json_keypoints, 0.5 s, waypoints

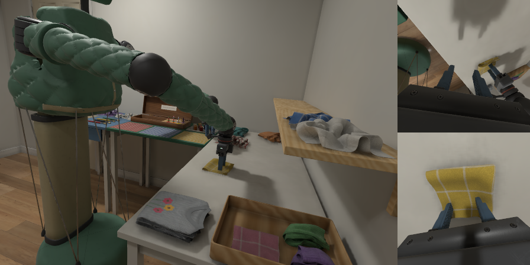R 760 118 800, 0 -1 -100, 2 100 -1, 54. L 626 348 889, 18 -50 -84, 78 -45 44, 44. Base. Camera 931 -849 1213, -29 92 -25, 94 32 8
{"right": {"points": [760.5, 118.4, 920.3, 759.4, 80.7, 800.6, 760.7, 154.4, 800.1]}, "left": {"points": [603.9, 408.9, 990.6, 650.5, 333.9, 903.3, 600.8, 362.8, 875.4]}, "base": [0.0, 0.0, 0.000]}

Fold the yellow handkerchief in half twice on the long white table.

{"right": {"points": [760.4, 118.1, 914.4, 759.3, 80.4, 794.7, 760.6, 154.1, 794.2]}, "left": {"points": [603.7, 409.0, 990.7, 650.3, 334.0, 903.4, 600.7, 362.9, 875.4]}}
